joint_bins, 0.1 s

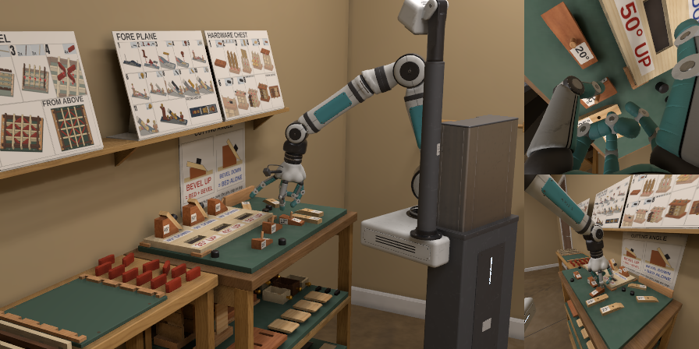R joints -34 6 119 -2 45 96, 457 256 903, 15 7 -99, 49 -87 2, 45, tips 0 -30 147, 110 -35 131, 18 25 146, -18 25 146, 20 6 93. Torso joints 541. Base. Camera -1107 1687 1473, 74 -63 -22, -65 -76 0

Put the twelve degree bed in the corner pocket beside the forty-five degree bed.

127 129 128 125 128 134 74 128 128 128 128 128 128 128 128 128 128 128 128 128 128 128 128 128 128 128
